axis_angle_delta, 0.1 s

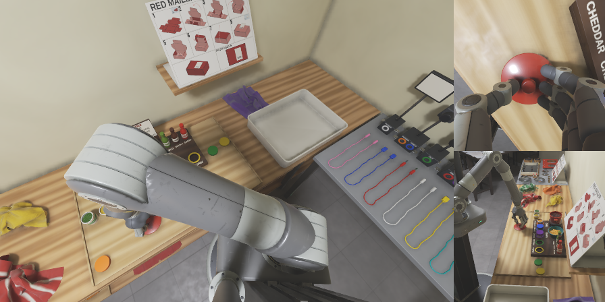R 150 523 58, 0 10 -99, 100 7 0, 33, tips 0 -29 176, 30 27 178, 0 27 178, -30 27 178. Base. Camera 7 160 923, 51 2 -86, 4 -100 0

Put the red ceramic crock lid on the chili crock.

position: 0.0 0.0 -0.3; rotation: 0.99 0.02 -0.14 0.2; gripper: 2.5; thumb: 0.0 0.5 0.0; index: 0.0 -0.5 0.0; middle: 0.0 -0.5 0.0; ring: 0.0 -0.5 0.0
base: 0.0 0.0 0.0
